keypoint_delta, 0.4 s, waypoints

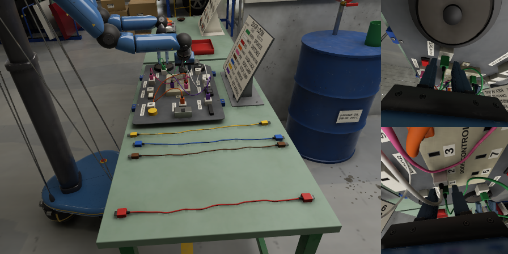R -52 547 1330, -3 83 56, -100 0 -5, 32. L -174 547 1452, 3 82 -57, 100 0 5, 32. Base. Camera 634, -2 56 83, 100 4 0

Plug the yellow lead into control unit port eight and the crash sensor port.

R504449521492523460492521456 L502448478496524542496524546 B500500500
